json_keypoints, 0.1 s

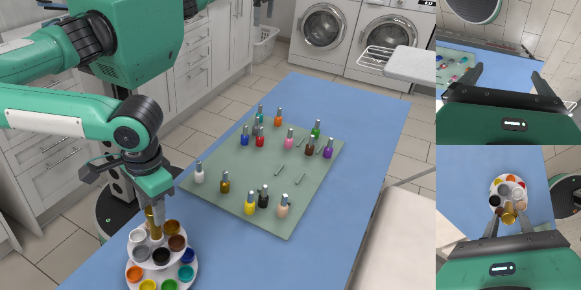R 545 -513 216, 0 0 -100, -96 30 0, 44. L 338 421 310, 1 0 -100, 0 100 0, 110. Base. Camera 881 -823 721, -41 68 -61, 85 52 1
{"right": {"points": [544.5, -513.2, 335.6, 575.2, -522.3, 215.6, 514.2, -503.4, 215.5]}, "left": {"points": [337.3, 420.8, 429.9, 338.1, 486.2, 310.1, 338.1, 356.2, 309.7]}, "base": [0.0, 0.0, 0.000]}

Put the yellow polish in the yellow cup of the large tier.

{"right": {"points": [546.4, -507.5, 361.8, 571.4, -511.6, 241.8, 523.5, -497.7, 241.7]}, "left": {"points": [337.1, 421.0, 429.9, 338.0, 486.3, 310.1, 338.0, 356.3, 309.8]}, "base": [0.1, 0.1, 0.000]}
